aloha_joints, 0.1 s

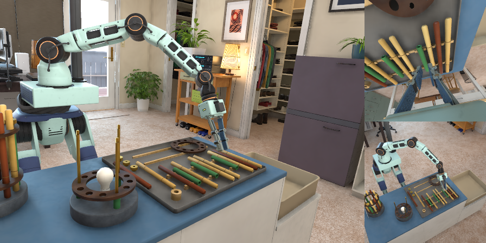R joints -53 66 -19 64 -7 32 53, 622 437 787, 47 0 -88, -1 100 -1, 21. Torso joints 328. Base. Camera 1232 -363 1131, -71 66 -25, 67 74 7
[-0.931, 1.153, -0.327, 1.118, -0.122, 0.558, 0.929, 0.15, 0.328, 0.000, 0.000, 0.000]

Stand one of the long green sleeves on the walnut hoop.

[-0.929, 1.166, -0.326, 1.123, -0.119, 0.535, 0.932, 0.15, 0.328, 0.000, 0.000, 0.000]
